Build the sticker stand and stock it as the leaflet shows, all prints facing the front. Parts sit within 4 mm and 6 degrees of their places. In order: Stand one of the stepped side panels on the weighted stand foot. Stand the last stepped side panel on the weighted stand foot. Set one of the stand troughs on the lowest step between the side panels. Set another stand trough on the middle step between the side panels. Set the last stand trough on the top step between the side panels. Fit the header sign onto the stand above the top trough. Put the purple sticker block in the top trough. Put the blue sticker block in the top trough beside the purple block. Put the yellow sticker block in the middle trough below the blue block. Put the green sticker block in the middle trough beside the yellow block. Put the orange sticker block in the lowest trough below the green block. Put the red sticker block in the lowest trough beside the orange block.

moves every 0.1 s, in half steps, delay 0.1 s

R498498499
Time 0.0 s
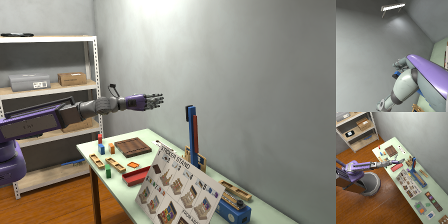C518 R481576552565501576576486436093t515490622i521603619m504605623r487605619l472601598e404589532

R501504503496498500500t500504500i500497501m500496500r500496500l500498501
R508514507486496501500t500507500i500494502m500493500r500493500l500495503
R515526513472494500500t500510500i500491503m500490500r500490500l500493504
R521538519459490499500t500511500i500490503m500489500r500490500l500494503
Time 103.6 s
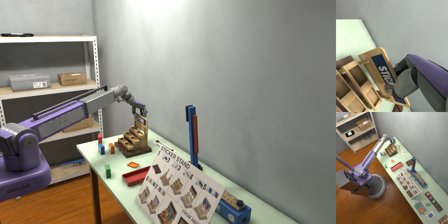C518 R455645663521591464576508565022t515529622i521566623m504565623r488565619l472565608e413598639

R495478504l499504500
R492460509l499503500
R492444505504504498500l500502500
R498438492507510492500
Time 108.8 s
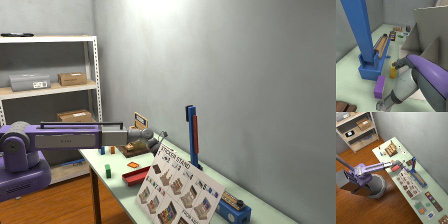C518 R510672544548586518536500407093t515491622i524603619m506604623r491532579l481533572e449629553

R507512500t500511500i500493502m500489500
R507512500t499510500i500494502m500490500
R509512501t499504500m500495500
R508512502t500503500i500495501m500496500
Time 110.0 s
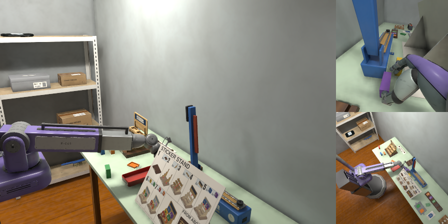C518 R516681546548586518536500407064t515509622i524587623m506587623r491531578l482532570e455637554

R506514501
R506512501
R505510503
R503508502
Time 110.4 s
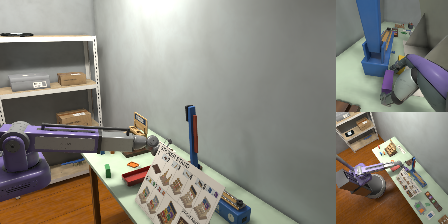C518 R517684546548586518536500407066t515507622i524588623m506588623r491531578l482532570e456639555

hold
hold
Rt500502500m500498500
R501498498t500505500i500498500m500495500
Rt500505500
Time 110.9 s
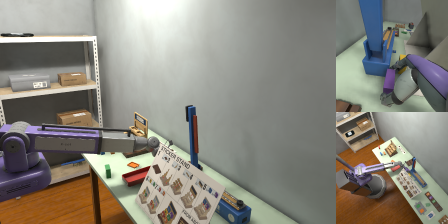C518 R518685546548586518536500407063t515509622i524588623m506586623r491531578l482532570e457640555

Ri500497500m500495500
Rt500502500i500496500m500495500
Rt500497500i500495500m500500501
Rm500501500
Ri500496500
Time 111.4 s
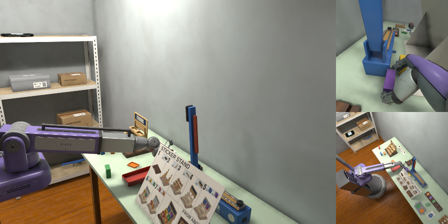C518 R518685546548586518536500407058t515510622i523583623m506583623r491531578l482532570e457640555

Ri500495500
hold
Ri501495500
hold
Ri501495500
R500498500
R500498500500500500500
hold
Ri500495500
hold
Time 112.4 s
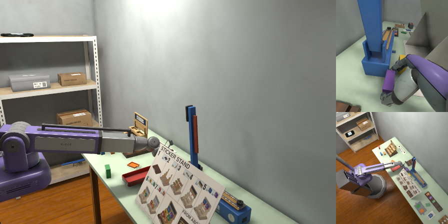C518 R518685546548586518535500406058t515508622i523578623m506584623r491531578l482532570e457640555

hold
Rt500509500i500497500m500496500r500500499l501500500
Rt501521497i500491499m500490498r500499496l501500497
Rt502532493i499485498m500485497l502499496
Rt502530493i499482497m500487497r500499496
Rt502531493i499480497m500485497r500499496l502500496
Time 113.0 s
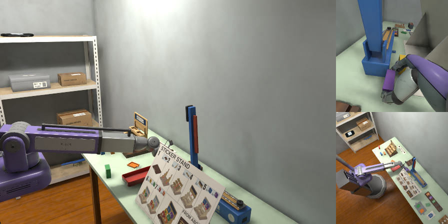C518 R517685546548586518535500406052t515512622i523578623m506580622r491530576l482532568e457640555

Rr500499496l502500496
R501500498t502531492r500499496l501499496
Rr500499496l501499496
hold
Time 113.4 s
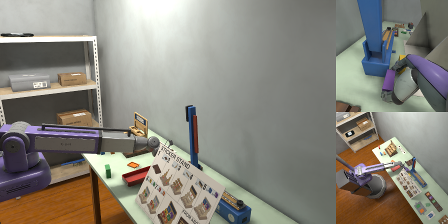C518 R518685546548586518535500406051t515512623i523577623m507579623r492529572l484531563e457640555

Rr500499496l501500497
Rr500499496l500500498
hold
R501496498r500500496l500501499
R500480500
R496460507
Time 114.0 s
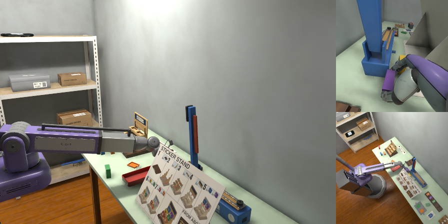C518 R518683546548586518535500406051t515512623i523577623m507579623r492528566l483531557e457638555

R478444524500500500500
R460438544
R444446562m499486497r500501497
R437454574
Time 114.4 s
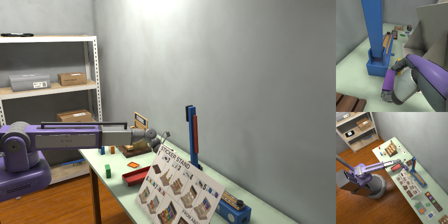C518 R512673552548586518535500406051t515512623i524577623m507579623r492528566l483531557e453631559

R436460580
R439462582
R441466583
R442466586
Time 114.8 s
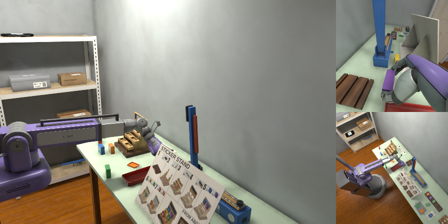C518 R499665569548586518535500406051t515512623i524577623m507579623r492529564l483531557e441624572

R443466587502498501500
R442468589
R442470589
R442472589
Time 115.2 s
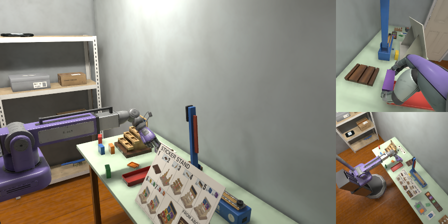C518 R486658588548586518536500407051t515512623i524577623m507579623r492529564l483531557e430618587

R442472589
R442472589503498499500
R440474588
R439476587
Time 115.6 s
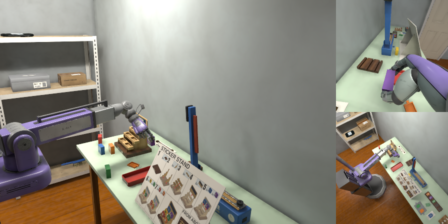C518 R474653607548585519536501407051t515512623i524577623m507579623r492529564l483531557e420613602

R440476588
R446478591
R451482594500498500500t503532491l501500500
R458486598
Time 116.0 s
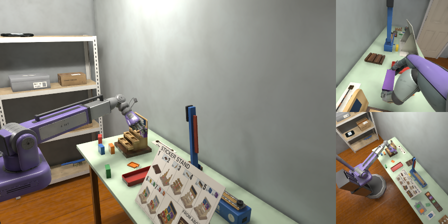C518 R460648629549585519537500407051t515512623i524577623m507579623r492529564l483531557e408608623

R466494596
R475504588
R485518556
R493524528
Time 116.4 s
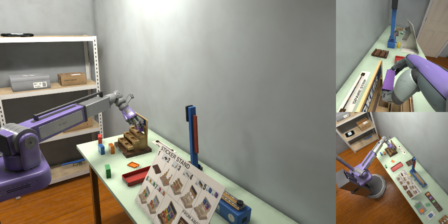C518 R455649647549585519537500407051t515512623i524577623m507579623r492529564l483531556e405609640

R498516508
hold
hold
hold
hold
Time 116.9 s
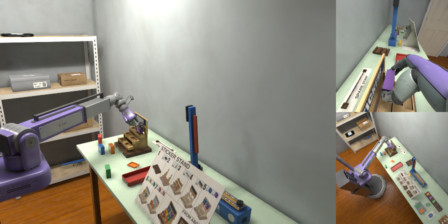C518 R454651648548585520537500407051t515512623i524577623m507579623r492529564l483531556e404611641

hold
R500496496
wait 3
R500500496503500499500
R501506494504498500500
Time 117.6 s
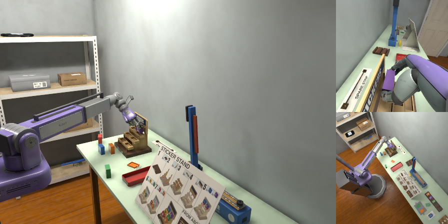C518 R455651648548585520537500407051t515512623i524577623m507579623r492529564l483531556e405611641

R501508494504498500500
R500510496
R499510497502500501500
R501510498
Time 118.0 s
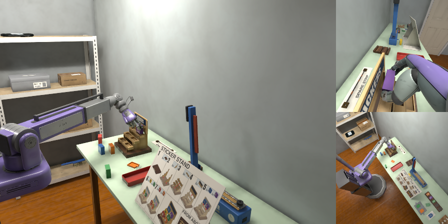C518 R455653647548585522538503407051t515512623i524577623m507579623r492529564l483531556e405612639

R501508498
R499508497
R499510497
R499508497
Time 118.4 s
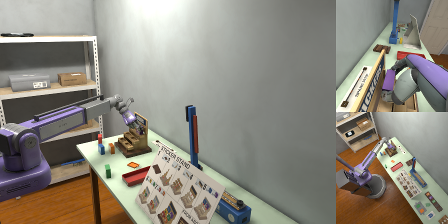C518 R455656647548585522538503407051t515512623i524577623m507579623r492529564l483531556e405614639

R499504497
hold
hold
R499498497t502523495i498487498m499490498
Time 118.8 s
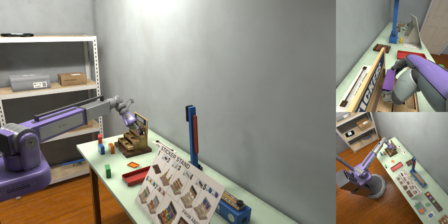C518 R455657647548585522538503408051t516512623i524577623m507579623r492529564l483531556e405616639

R499496497t501507500i500496500m500497500r500500499
Rt500499500i500501500m500501500r499500500l499500500
Rr499500500l499500500
Ri500501500m500501500r500500499l501500500
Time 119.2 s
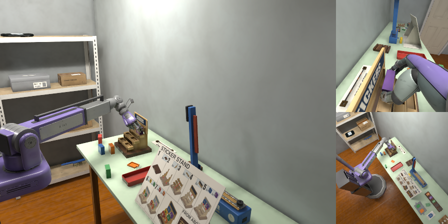C518 R455657647548585522538503407054t516510623i524578623m507581623r492529564l483531556e405615639

Rt500500499i500501500m500501500r501500500l501500500
Rt500497500i500503500m500503500
Rt500494499i500509500m500507500r500500503l500500505
Ri500509500m500507500r499501507
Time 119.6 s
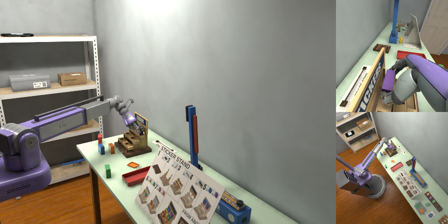C518 R455657647548585522538503407058t516508623i524581623m507583623r493529564l483531556e405615639

Rt499499500i500506500m500504500r499501505l499501507
R499496497t499502500l500500507
R491484495r499502505l500501508
R483472490t500499500i500502500m500502500l500501506
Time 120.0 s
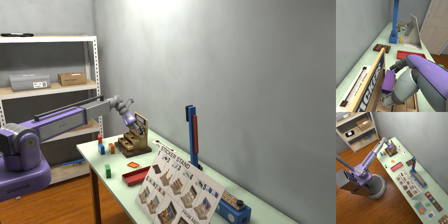C518 R455656647548585522538503407067t515506622i524589623m507588623r492530571l482531564e405615639

R472460485t500498500m500503500r500501503l500501506
R457460482500498500500r500500502l500501502
R436478478499496502500r500500502l500501502
R418500477496494502500
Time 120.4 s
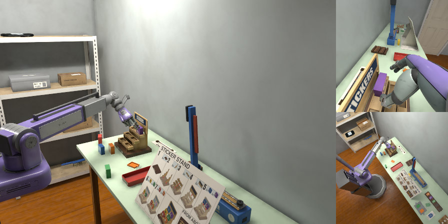C518 R447649644547585523539503408071t515505622i524590623m507591623r491531577l482532569e399609636

R408516475495492504500r500500501
R405522476497492505500l501500501
R405526476497492505500
R404528478497492505500
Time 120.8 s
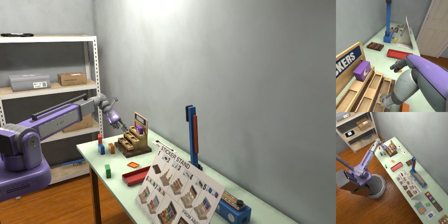C518 R428653640544587523544502410071t515504622i524590623m507591623r491531578l482532570e383611629

R404530478497492505500
R407532477497490505500
R407534477496490507500
R408534478496492507500
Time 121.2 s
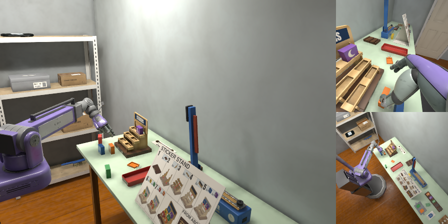C518 R407660635540588524550501413071t515504622i524590623m507591623r491531578l482532570e365616622

R414536481497492505500
R423536484497492505500
R450536491
R479530497498498503500
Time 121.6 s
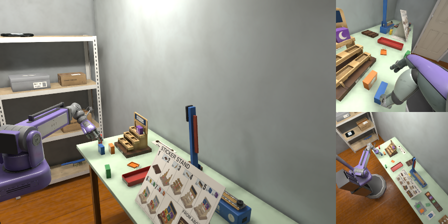C518 R390667631536590524555500416071t515504622i524590623m507591623r491531578l482532570e350622616

R493518500
hold
hold
hold
hold
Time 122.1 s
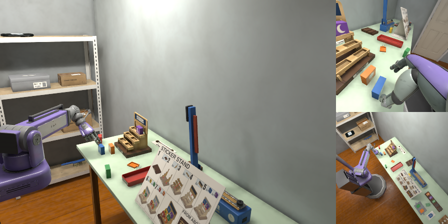C518 R388671632535591523555500417071t515504622i524590623m507591623r491531578l482532570e348625616

hold
R503500499
hold
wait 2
R504510500
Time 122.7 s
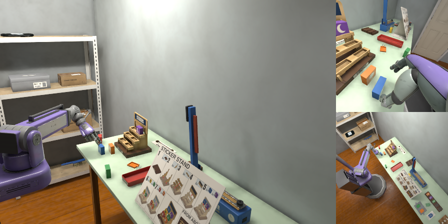C518 R388671632535591523555500417071t515504622i524590623m507591623r491531578l482532570e349625616

R509524505500498500500
R514536508
R518544509t500502500i499499500m499498500
R518542509t500505500i499496500m499495500
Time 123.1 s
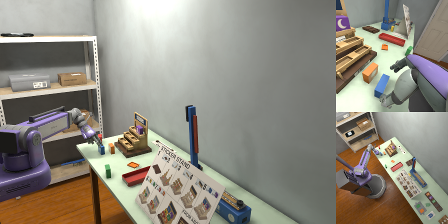C518 R390677633535591524556500417071t515504622i524590623m507591623r491531578l482532570e350629617

R514534508i500495500
R510524506t500504500i500494500m500495500
R508518502i500494500m500495500
R504510500500500500500t500502500i500493500m500495500
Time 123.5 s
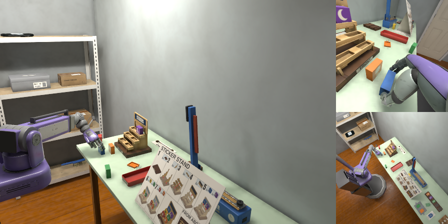C518 R393684635535591524556500417061t515509622i524584623m506585623r491531578l482532570e352635620

Rt500502500i500493500m500495500
R501498498t500503500i500494500m500495500
Rt500499500i500499500m500495500
Ri500501500m500495500
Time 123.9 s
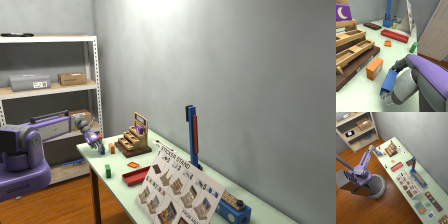C518 R393685635535591524556500417054t515510622i524578623m506579623r491531578l482532570e353636620

Rt500503500i500499500m500499500
Rt501516498i499493500m500495499r500499498l501500499
Rt502527495i499487499m500490497r500499496l501499496
Rt502533491i499483498m500484495l502499496
